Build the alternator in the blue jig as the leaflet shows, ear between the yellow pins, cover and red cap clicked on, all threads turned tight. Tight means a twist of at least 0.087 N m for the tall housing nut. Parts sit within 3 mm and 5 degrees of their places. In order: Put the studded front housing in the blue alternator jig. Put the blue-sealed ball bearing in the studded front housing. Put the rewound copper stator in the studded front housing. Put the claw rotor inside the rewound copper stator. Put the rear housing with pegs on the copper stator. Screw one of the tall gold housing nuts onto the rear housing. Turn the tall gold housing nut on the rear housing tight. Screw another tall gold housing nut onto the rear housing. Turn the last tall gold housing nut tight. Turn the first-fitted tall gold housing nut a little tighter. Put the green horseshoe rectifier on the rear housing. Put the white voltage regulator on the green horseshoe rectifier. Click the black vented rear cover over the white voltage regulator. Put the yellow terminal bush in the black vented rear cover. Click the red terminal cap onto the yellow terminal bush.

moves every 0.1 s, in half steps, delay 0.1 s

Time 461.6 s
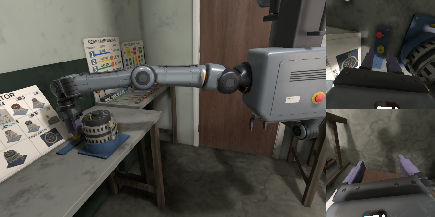C522 R667678550500600500400500495094e680629461 L389599434500600500593500464037e476537429

L500530500
L500520500
hold
L500502500
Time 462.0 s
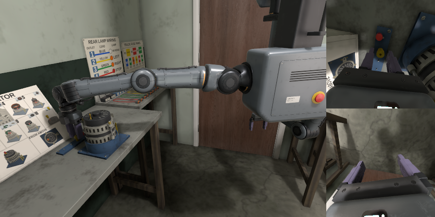C522 R667678550500600500400500495094e680629461 L389605434500600500593500464037e475540430

L500500500501500503463
hold
L500500500500500500500
L500500500
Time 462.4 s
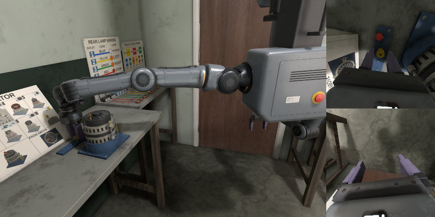C522 R667678550500600500400500495094e680629461 L389605434499600500593501464035e476539430

hold
hold
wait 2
L499484502
L500464500
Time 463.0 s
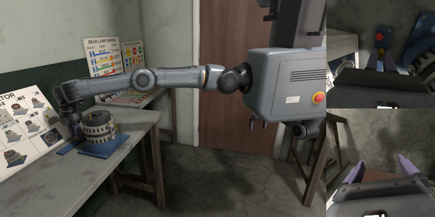C522 R667678550500600500400500495094e680629461 L389605434500600500593500464021e475540430

L500436500
L501416498
L506402494500498500500
L515402491500496500500
